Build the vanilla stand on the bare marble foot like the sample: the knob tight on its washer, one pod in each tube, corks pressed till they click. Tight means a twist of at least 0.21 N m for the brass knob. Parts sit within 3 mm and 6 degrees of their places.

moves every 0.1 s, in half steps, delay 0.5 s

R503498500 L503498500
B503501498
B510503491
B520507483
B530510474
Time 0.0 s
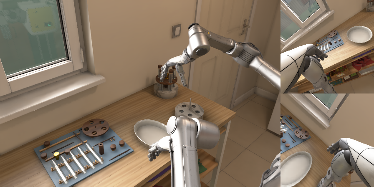C533 R542656521500600500423500564104t509490633i525612635m507613635r489613631e635633544 L528674407500600500577500436103t509510633i525388635m506387635r489387631e537649308

L497502503 B540513467
B547515460
B553516456
B555517453
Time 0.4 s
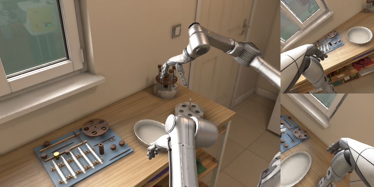C533 R542655524500600500425500566104t509490633i525612635m507613635r489613631e634633546 L525673411500600500575500434103t509510633i525388635m506387635r489387631e531649313

B556517452
B555517453
B552515456
B547514460
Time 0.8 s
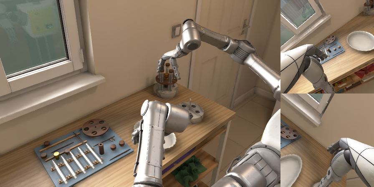C533 R537656545500600500432500574104t509490633i525612635m507613635r489613631e632633555 L508674434500600500568500427103t509510633i525388635m506387635r489387631e504649335

B539512466
B530510474
B520507483
B510504492
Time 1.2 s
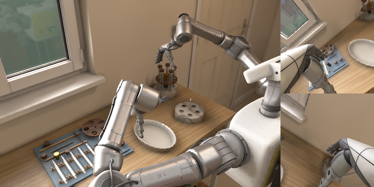C533 R535656573500600500444500583104t509490633i525612635m507613635r489613631e631633568 L491674467500600500556500417103t509510633i525388635m506387635r489387631e475649366

hold
hold
hold
hold
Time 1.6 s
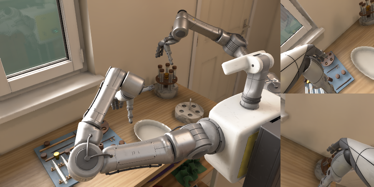C533 R536656585500600500449500586104t509490633i525612635m507613635r489613631e632633575 L485674483500600500551500414103t509510633i525388635m506387635r489387631e460649386

hold
hold
hold
hold
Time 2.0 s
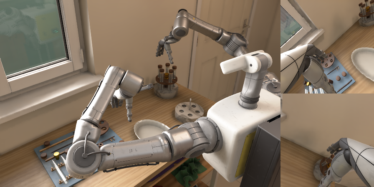C533 R537656585500600500449500586104t509490633i525612635m507613635r489613631e632633575 L485673483500600500551500414103t509510633i525388635m506387635r489387631e459649387

hold
hold
hold
R503500497499500501500
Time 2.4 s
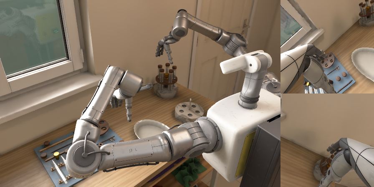C533 R536656585500600500449500586104t509490633i525612635m507613635r489613631e631633575 L484674483500600500551500414103t509510633i525388635m506387635r489387631e459649387

R501504490494498503500
R500508483490498504500e504504501
R500512477484498507500e509506503
R498516470480496509500e510510504
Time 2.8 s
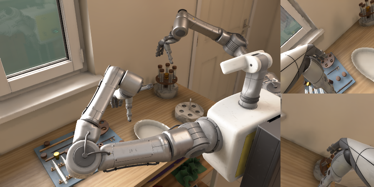C533 R536656585500600500449500586104t509490633i525612635m507613635r489613631e631633575 L484674483500600500551500414103t509510633i525388635m506387635r489387631e459649387

R498520462475496511500e514514506
R497520455468498513500e517514506
R498518448462498516500e517514506
R498514442456500516500e521520507
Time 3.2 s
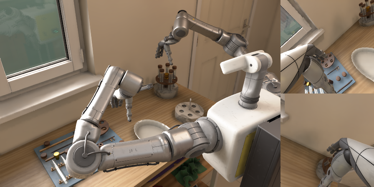C533 R535658581497600492448505585104t509490633i525612635m507613635r489613631e633634576 L484674483500600500551500414103t509510633i525388635m506387635r489387631e459649387

R501508436449502517500e524520507
R501502434442506519500e527522507
R502492432436508519500e533522507
R502480435429514517500e533526507
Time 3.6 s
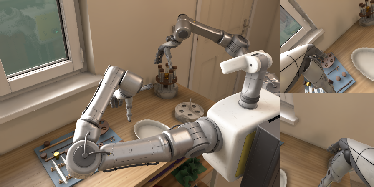C533 R534662572489596472446517582104t509490633i525612635m507613635r489613631e636636577 L484674483500600500551500414103t509510633i525388635m506387635r489387631e459649387

R502470443424518518500e537524505
R501456456417524516500e540530505
R498442473411528516500e538530504
R490422493407534518500e537526503
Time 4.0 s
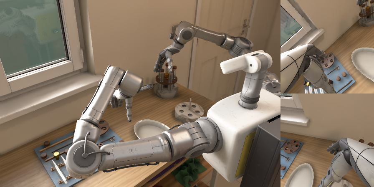C533 R533662558477576440445541573104t509490633i525612635m507613635r489613631e642639578 L484674483500600500551500414103t509510633i525388635m506387635r489387631e459649387

R479398519404540523500e535522501
R469378548404546529500e528514500
R467370585405554533500e523512500
R471382618408560530500e517510500
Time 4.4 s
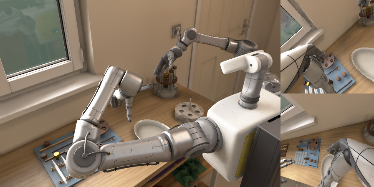C533 R531650547456522413449573545104t509490633i525612635m507613635r489613631e650644579 L484674483500600500551500414103t509510633i525388635m506387635r489387631e459649387

R483408649407566523500e517510500
R497448671405570516500e517512500
R514494685404574506500
R530544686402576496500e518506498
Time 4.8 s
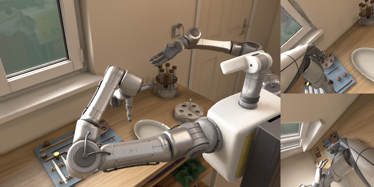C533 R524626557434466433444581515104t509490633i525612635m506613635r489613631e656646579 L484674483500600500551500414103t509510633i525388635m506387635r489387631e459649387

R548588676405576488500e516508498
R562628651409574478500e513504498
R577646618416572468500e510500499
R595652588419568462500e507496499
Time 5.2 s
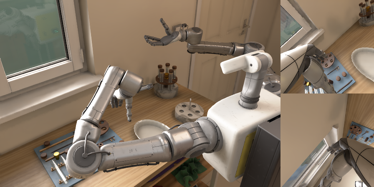C533 R522613593423436502436576491104t509490633i525612635m506613635r489613631e660646579 L484674483500600500551500414103t509510633i525388635m506387635r489387631e459649387

R621654568415564464500e517498497
R645652556408560474500e534504494
R659644538404558487500e548514491
R657634517404556498500e558516487
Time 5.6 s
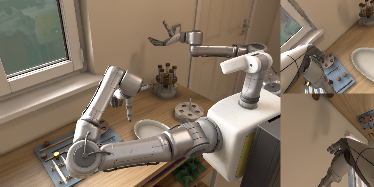C533 R533637628437469571438575477104t509490633i525612635m507613635r489613631e664647578 L484674483500600500551500414103t509510633i525388635m506387635r489387631e459649387

R648618495407554503500
R634598472410550506500
R618578457415544506500
R604560443419540508500
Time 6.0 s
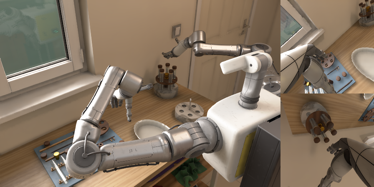C533 R562671640471531591437565458104t509490633i525612635m506613635r489613631e671649577 L484674483500600500551500414103t509510633i525388635m506387635r489387631e459649387

R590542437425538508500
R577524436431534508500
R567510437436528508500
R556498440442524507500
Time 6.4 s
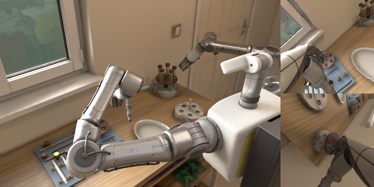C533 R590694635496580560419533451104t509490633i525612635m506613635r489613631e685651573 L485673483500600500551500414103t509510633i525388635m506387635r489387631e459649387

R545490443446520509500
R538484450452518509500
R532478456459514507500
R527478462463512506500
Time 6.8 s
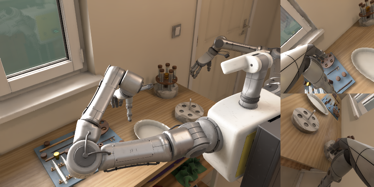C533 R607702620500599517408506462104t509490633i525612635m506613635r489613631e695651568 L485673483500600500551500414103t509510633i525388635m506387635r489387631e459649387

R521478467470510504500
R517482474476506504500
R513484482483504506500
R510488487489504503500
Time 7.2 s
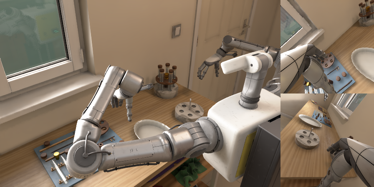C533 R615699607493598481404489476104t509490633i525612635m506613635r489613631e701651564 L485673483500600500551500414103t509510633i525388635m506387635r489387631e459649387

R506492491
R501496496497500500500
hold
hold
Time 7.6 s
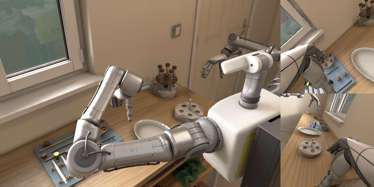C533 R618696603489594467403483482104t509490633i525612635m506613635r489613631e704650562 L485673483500600500551500414103t509510633i525388635m506387635r489387631e459649387

hold
hold
hold
R501496496
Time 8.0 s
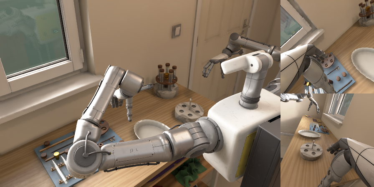C533 R618695602488593465403482484104t509490633i525612635m506613635r489613631e705650562 L485673483500600500551500414103t509510633i525388635m506387635r489387631e459649387

hold
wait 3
L506500497500500497500
L517504500500500489500e499498501
L530508501501498479500e499502501
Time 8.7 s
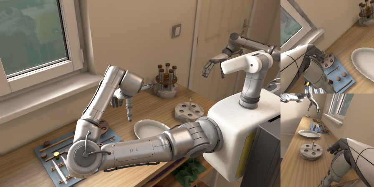C533 R618694602488593465403482484104t509490633i525612635m506613635r489613631e705650562 L485673483500600500551500414103t509510633i525388635m506387635r489387631e459649387

L542512503501496470500e499502501
L555512504501496459500e499506501
L568508505500492449500e499502504
L578502507498488439500e497506506
L585492508495484428500e496512504
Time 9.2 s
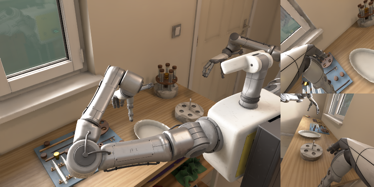C533 R618694602488593465403482484104t509490633i525612635m506613635r489613631e705650562 L488674484508600500551496414103t509510633i525388635m506387635r489387631e459649388

L585480511491478418500e496512501
L582466516487470408500e497512506
L572450524480462401500e496514507
L557436534472454394500e496514504
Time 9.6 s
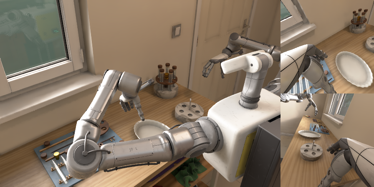C533 R618694602488593465403482484104t509490633i525612635m506613635r489613631e705650562 L503676485540592501551478417103t509510633i525388635m506387635r489387631e459649388

L531428548465448387500e496516501
L500428562455442380500e497514503
L464438577445436376500e497516503
L427456588437432373500e497518503
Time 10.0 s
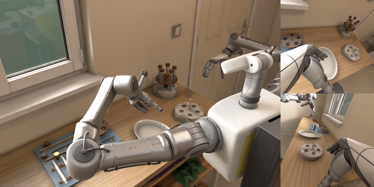C533 R618694602488593465403482484104t509490633i525612635m506613635r489613631e705650562 L523666490589544509539436434103t509510633i525388635m506387635r489387631e459651389

L396486594428428370500e499514504
L371520591423426370500e500508503
L358550582419426375500e500494503
L359568563420428379500e501482501
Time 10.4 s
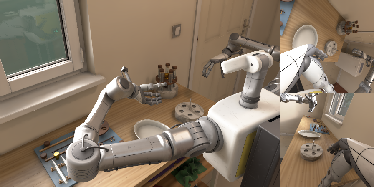C533 R618695602488593465403482484104t509490633i525612635m506613635r489613631e705650562 L521650506585475546489405469103t509510633i525388635m506387635r489387631e458653389

L373566540424432389500e503466500
L394550519434440401500e506452497
L414522502447446414500e510442493
L428506488458450425500e515440490
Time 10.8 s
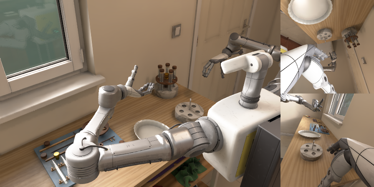C533 R618695602488593465403482484104t509490633i525612635m506613635r489613631e705650562 L496653524527463589428431492103t509510633i525388635m506387635r489387631e458654390

L435502478466454435500e518444484
L436510471466456441500e517454486
L435524461464454445500e515462484
L432538450463452447500
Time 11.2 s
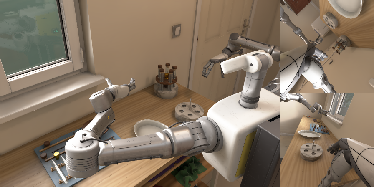C533 R618694602488593465403482484104t509490633i525612635m506613635r489613631e705650561 L469665530471514595404493471103t509510633i525388635m506387635r489387631e459645389

L442552437460454447500
L453558425456454448500
L470558417454458449500
L482554415456460451500
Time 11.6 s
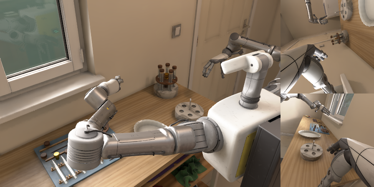C533 R618694602488593465403482484104t509490633i525612635m506613635r489613631e705650562 L455671523457551575421519441103t509510633i525388635m506387635r489387631e463634386

L498546417459466454500
L508538421460470458500
L515528428466476461500
L519520438471482466500
